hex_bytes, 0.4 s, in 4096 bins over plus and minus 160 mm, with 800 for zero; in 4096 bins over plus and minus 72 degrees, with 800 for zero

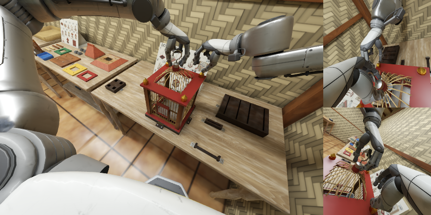R 174 252 456, -18 94 29, -50 -34 80, 33, tips 14 26 134, 26 75 135, 7 75 135, -11 44 71. L 63 235 449, -1 100 -1, -97 -1 -25, 30, tips 15 -27 134, 25 -74 136, 7 -74 135, -11 -44 71. Base. Camera 585, 0 77 64, 100 0 0

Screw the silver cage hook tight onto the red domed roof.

7FC801803800800800AD580080080080080080080080080080080080080E8027FA7FD80C381B5B800800800800800800800800800800800800800800800
